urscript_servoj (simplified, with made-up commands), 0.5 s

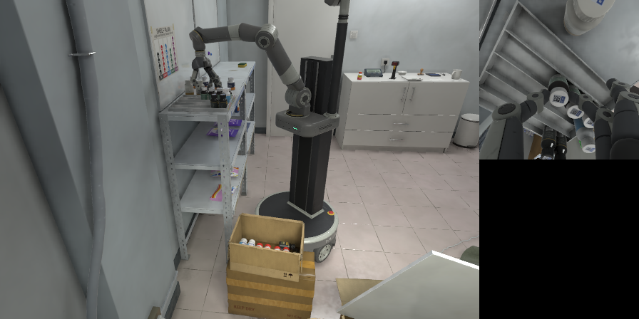R joints 7 28 -55 79 -9 106 93, 463 -380 1178, 0 6 -100, -99 13 1, 30, tips 0 -28 176, 30 95 176, 0 25 178, -30 95 176. Torso joints 740. Base. Camera 1325 1140 1577, -53 -72 -46, -80 60 -3
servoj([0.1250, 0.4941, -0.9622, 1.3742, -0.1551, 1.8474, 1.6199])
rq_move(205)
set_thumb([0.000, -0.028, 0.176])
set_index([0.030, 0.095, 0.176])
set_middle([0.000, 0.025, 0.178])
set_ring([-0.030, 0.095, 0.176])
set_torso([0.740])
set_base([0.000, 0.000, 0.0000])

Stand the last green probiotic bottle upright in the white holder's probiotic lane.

servoj([0.1030, 0.4972, -0.9693, 1.3779, -0.1676, 1.8347, 1.6427])
rq_move(229)
set_thumb([0.000, -0.021, 0.174])
set_index([0.030, 0.096, 0.176])
set_middle([0.000, 0.014, 0.174])
set_ring([-0.030, 0.096, 0.176])
